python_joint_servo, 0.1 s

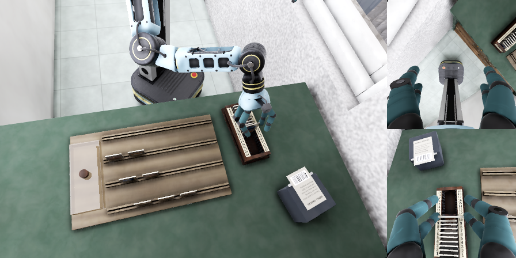R joints 40 42 -25 90 26 -87 149, 617 -397 133, 50 -29 -82, -65 -75 -13, 45, tips 19 -31 131, 19 31 131, -19 31 131, -19 -31 131. L joints 120 6 -99 65 -61 98 -32, 494 -4 335, 0 0 -100, 0 -100 0, 112, tips 19 66 131, 19 -66 131, -19 -66 131, -19 66 131. Torso joints 678. Base. Camera 556 -771 759, -14 38 -92, 84 54 10
right.servo_j([0.692, 0.732, -0.441, 1.577, 0.449, -1.523, 2.600])
right.gripper.move(0.045)
right.move_thumb(0.019, -0.031, 0.131)
right.move_index(0.019, 0.031, 0.131)
right.move_middle(-0.019, 0.031, 0.131)
right.move_ring(-0.019, -0.031, 0.131)
left.servo_j([2.096, 0.106, -1.735, 1.127, -1.058, 1.706, -0.559])
left.gripper.move(0.112)
left.move_thumb(0.019, 0.066, 0.131)
left.move_index(0.019, -0.066, 0.131)
left.move_middle(-0.019, -0.066, 0.131)
left.move_ring(-0.019, 0.066, 0.131)
torso.move(0.678)
base.move(0.000, 0.000, 0.000)

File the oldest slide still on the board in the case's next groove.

right.servo_j([0.714, 0.693, -0.461, 1.529, 0.424, -1.492, 2.598])
right.gripper.move(0.046)
right.move_thumb(0.019, -0.030, 0.131)
right.move_index(0.019, 0.032, 0.131)
right.move_middle(-0.019, 0.029, 0.130)
right.move_ring(-0.019, -0.030, 0.131)
